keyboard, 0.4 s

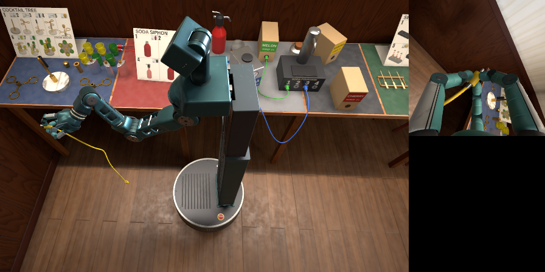R -657 892 554, -93 37 0, -16 -39 90, 14, tips 0 -17 149, 11 7 149, -14 8 149. Base. Camera 2069, -1 87 49, 100 1 0

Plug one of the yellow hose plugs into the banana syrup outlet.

> x14 B -58 0 -0.8
